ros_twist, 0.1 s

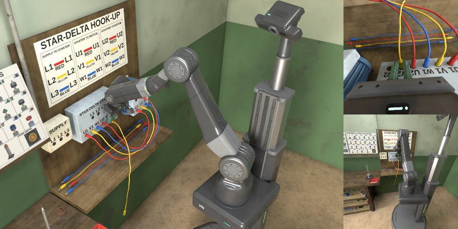R 181 -624 974, 6 -37 -93, 99 16 0, 11. Base. Camera 939 464 1903, -60 -56 -57, -68 73 0

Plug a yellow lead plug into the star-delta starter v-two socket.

twist: {linear: {x: 0.002, y: -0.029, z: 0.003}, angular: {x: 0.00, y: 0.00, z: 0.00}}
gripper: {position: 0.000}
cmd_vel: {linear: {x: 0.000, y: 0.000}, angular: {z: 0.00}}
